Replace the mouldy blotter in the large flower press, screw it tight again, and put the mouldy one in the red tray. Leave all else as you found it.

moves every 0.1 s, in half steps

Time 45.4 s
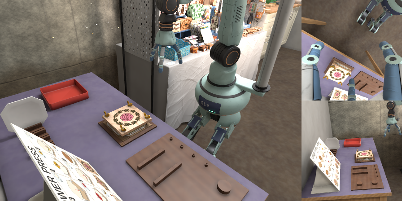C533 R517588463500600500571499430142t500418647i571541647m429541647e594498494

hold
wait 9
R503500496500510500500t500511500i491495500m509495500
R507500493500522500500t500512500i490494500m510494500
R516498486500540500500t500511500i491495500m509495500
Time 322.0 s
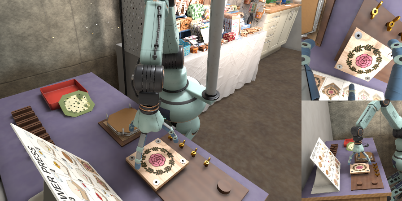C533 R499623366500600500565500424142t500403637i584548638m417548637e509513439

R498512502
R500518502i500500499
R500528500
R500536500
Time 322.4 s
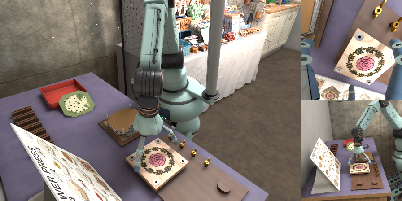C533 R499627366500600500565500424142t500402637i584549637m415549636e508514438

R500534500
R500524500t500505503i498499502m503498502
R500512498t500507505i491495508m509494508
hold
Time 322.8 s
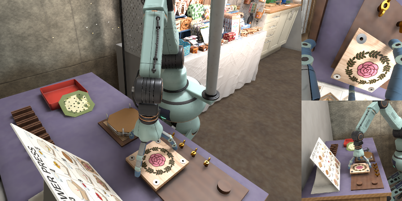C533 R499633366500600500565500424142t500406639i583548638m417548638e508516435

R502502498500498500500t500505503i499500500m499501499
R502502498t500504503i500501499
R503502496t500504502
R503500496t500499499i497499502m503499502
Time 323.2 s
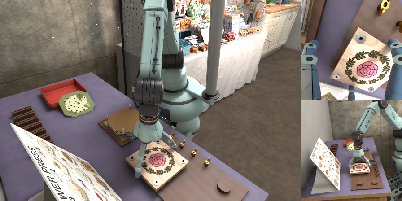C533 R500633366500600500565500424142t500411643i583547639m416548637e508517435

R504500497t500501500i492496505m508496505
Rt500505502i487493507m513493508
R503500496t500510504i483491508m517491509
Rt500507502i485493506m515493507
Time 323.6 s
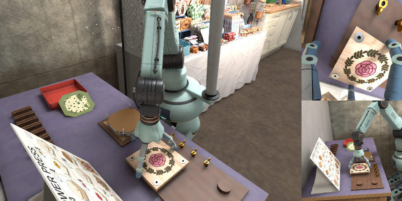C533 R500632365500600500565500424142t500416645i581544641m418545640e508517434

Ri485494506
R500500502t500502501i484495507m516494507
R500498502t500501501
R500496500
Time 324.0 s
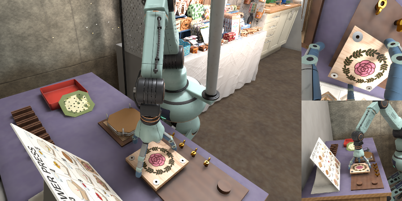C533 R501632365500600500565500424142t500420646i580541641m418542640e508517435

Rt500501500i484496506
Ri484496506
Rm517497506
hold
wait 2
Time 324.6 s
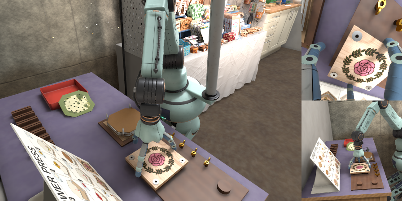C533 R501632365500600500565500424142t500421646i580540642m418541641e508517435

R500490500
R500482500
R500478500
R500478500
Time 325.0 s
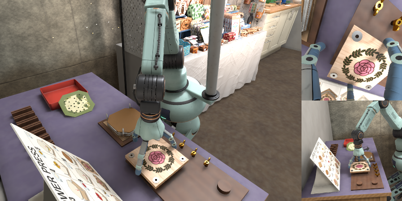C533 R501629365500600500565500424142t500421646i580540642m419541641e509516436

R500474500
R500470500
R500470502
R500474500
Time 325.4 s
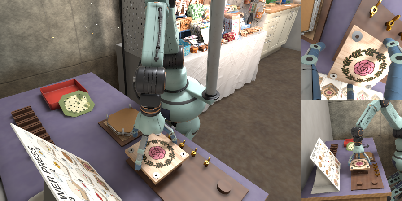C533 R501624365500600500565500424142t500421646i580540642m419541641e509514439

R500484500
hold
hold
hold
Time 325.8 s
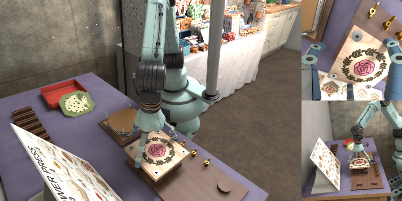C533 R501621365500600500565500424142t500421646i580540642m419541641e509513439

hold
R498494502
R495488507
R487488522
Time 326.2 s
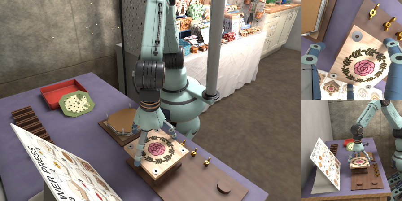C533 R500620365500600500565500424142t500421646i580540642m419541641e509513440

R477492539498502500500
R466496558
R456498575498500498500
R448500590
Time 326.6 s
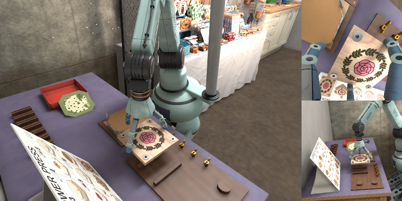C533 R491619380501600499565498424142t500421646i580540642m419541641e508508449

R440500601
R437498607498500500500
R438498605
R443500595500500498500
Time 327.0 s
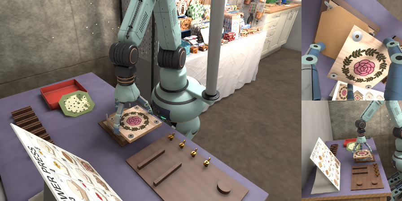C533 R480619400502600497565497424142t500421646i580540642m419541641e508502464

R451500580500500498500
R461502563
R474504545
R484508526
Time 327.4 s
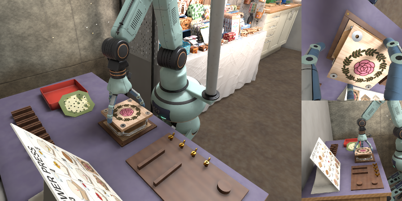C533 R471620415503600496565496424142t500421646i581540642m419541641e510501470

R492512511500500500500
R497510504
hold
hold
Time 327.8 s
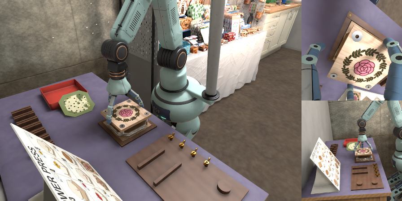C533 R470622415503600496565495424142t500421646i581540642m419541641e509501469

hold
hold
hold
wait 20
R499500504
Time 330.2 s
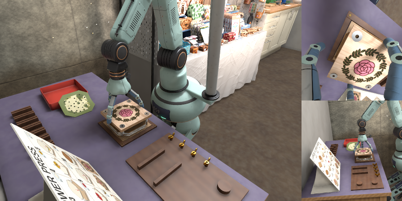C533 R470622415503600496565496424142t500421646i581540642m419541641e509501469

R501502508
R503502510
R501502510
R501504510
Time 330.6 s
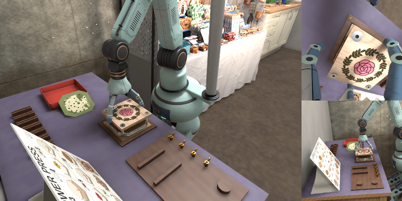C533 R470622417503600496565496424142t500421646i581540642m419541641e509501470

R501506506
R500508502
R500508500
R500508500
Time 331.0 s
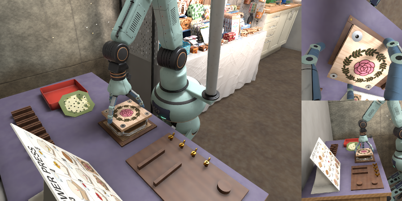C533 R470624418503600496565496424142t500421646i581540642m419541641e509501470

R500508500
R500510500
R500510500
R500508500
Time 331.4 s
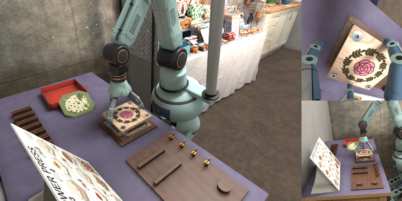C533 R470626418502600496565496424142t500421646i581540642m419541641e508501468

R500508500
R500508500
R500506500
R500506500
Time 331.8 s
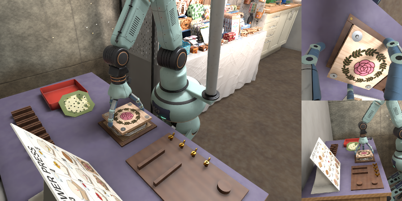C533 R470628418503600497565496424142t500421646i581540642m419541641e507502467

R500506500
R500506500
hold
hold
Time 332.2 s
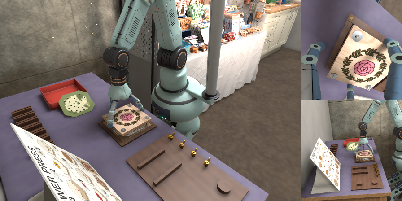C533 R470629418503600496565496424142t500421646i581540642m419541641e506502466

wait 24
R500500502i485495506m515495506
Rt500497499i488497505m512497505
R498500502t500489495i496502500m504501501
R497500504t500483492i503506496m498508497
R497496504t500484492i505507495m497509496
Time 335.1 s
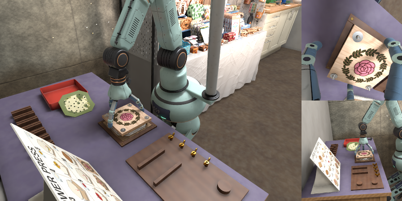C533 R470629419503600496565496424142t500412642i582542640m418542640e506502467

R498492502i505507495m496507496
R500484500t500496497i502506497m498504497
R500474500i500503499m499501499
R500460500
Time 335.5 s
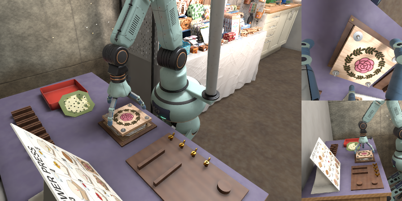C533 R470627419503600496565496424142t500402637i585549636m415549636e508501469

R500454502
R500460500
R500474500
hold
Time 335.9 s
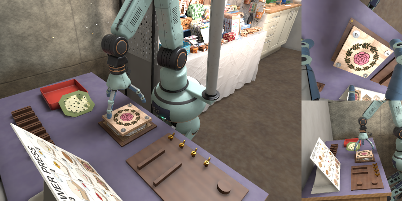C533 R470618419503600496565495424142t500402636i585549636m415549636e512499473

hold
R500500500
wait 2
Rt500502502i498499502m502499502
Rt500507506i493496506m507496506
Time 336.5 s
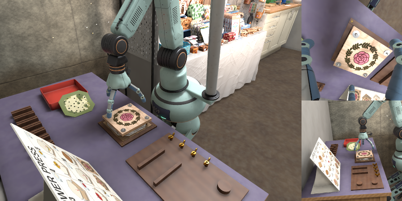C533 R470617419503600496565495424142t500403637i584549637m416549637e512499473

Rt500513509i489494509m511493509
Rt500514508i488493509m512493509
hold
hold
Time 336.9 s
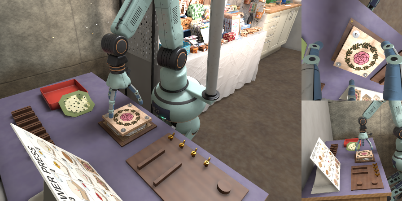C533 R470617419503600496565495424142t500417646i573542646m427542646e512499473

hold
hold
R509500495t500505500i494497500m506497500
R518500488t500512500i489494500m511494500
R526500483502498502500i490494500
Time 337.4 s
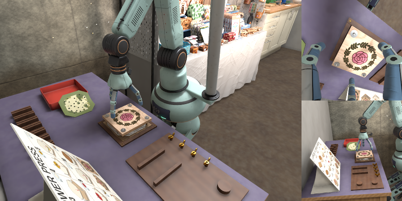C533 R472617418503600496565496424136t500424647i566538647m434538647e512499473

R533500480t500509500i491494499m509495499
R535500480500498500500t500506500i491494500m509495500
R535500480500498500500t500506500i490494500m510494500
R535500478500498500500t500506500i489494500m510494500
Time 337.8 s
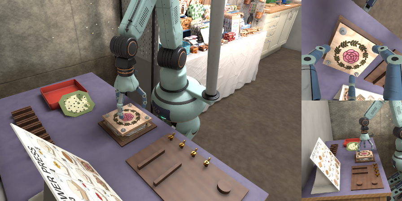C533 R479617414501600497566497425111t500434647i554531647m446532647e513499474

R535500478500498500500t500506500i490494500m510494500
R533500480502496500500t500507500i490494500m510494500
R533500480t500508500i490494500m510494500
R533500478t500509500i490494500m510494500
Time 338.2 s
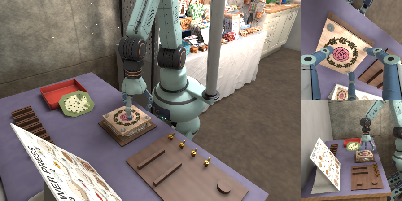C533 R486617409501600499568498426087t500443647i542524647m457525647e513499473

R535500478500498500500t500509500i490494500m510494500
R535500480500496500500t500509500i489494500m511494500
R535500480t500511500i489494500m511494500
R535500478500498500500t500512500i490495500m510494500
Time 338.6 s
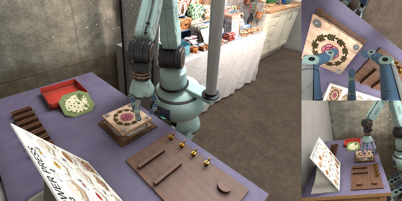C533 R494617405500600499569499427061t500454647i530517647m469518647e513500471

R535500478t500512500i495497500m505497500
R533500478500498500500t500512500i497498500m504498500
R533502480t500503499i498499499m502499499
R535504480502498500500t500507498i488493496m513493496
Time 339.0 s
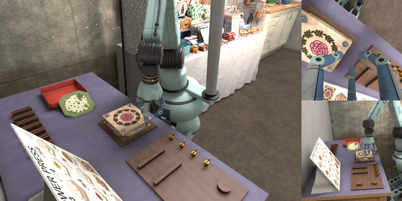C533 R501617400500600499570499428043t500468647i524514647m475514647e513500468

R535506480t500505500i499500500m501499500
R535508478500498500500t500511497i489494495m511493495
R533510480t500501501i505503502m495503502
R533512480t500500501
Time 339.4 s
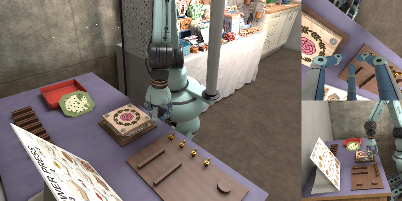C533 R509619396499600500571500429026t500475645i516510644m483509644e513501464

R531514480
R531516482500498498500
R531516482
R533516480m499500500
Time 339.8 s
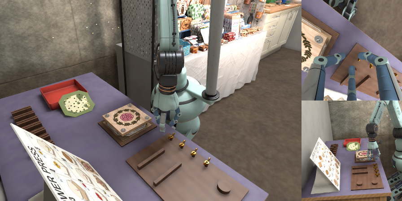C533 R515622392500600500571500430037t500473647i523513647m477513647e514503458

R531516482
R526514485
R520510489
R511506493
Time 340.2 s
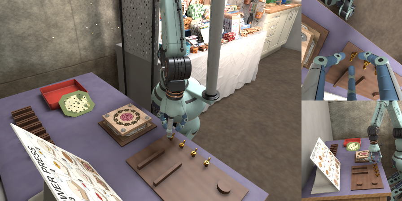C533 R522626388500600500571500430038t500473647i523514647m476513647e515505454

hold
hold
R500500500
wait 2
R500506500500502500500t500505500i495497500m505497500
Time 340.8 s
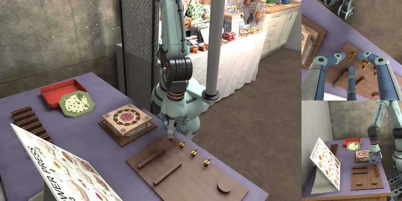C533 R522626388500600500571500430038t500473647i523514647m476513647e515505453

R500514498500504500500
R501522496500504500500t500505500
R500526498500504500500t500504499i495497498m505497498
R502524498500504500500t500501500i500499500m501500500
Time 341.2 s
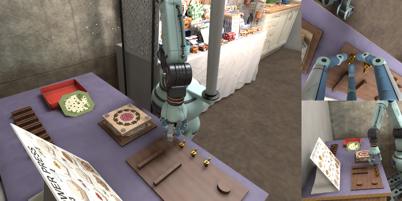C533 R522631388500600500569500427025t500479646i517510646m482510646e515506450

R502516498500504500500
R500510500
hold
Ri500501500
Rt500505500i495498500m505497500
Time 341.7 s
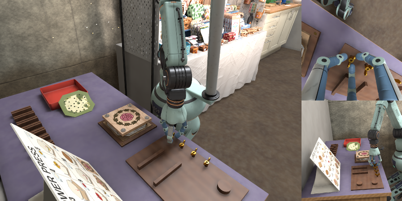C533 R522632388500600500568500426026t500479646i518510647m482511647e515507448

hold
Rt500505500
Rt500505500i495497500m505497500
Rt500505500i495497500m505497500
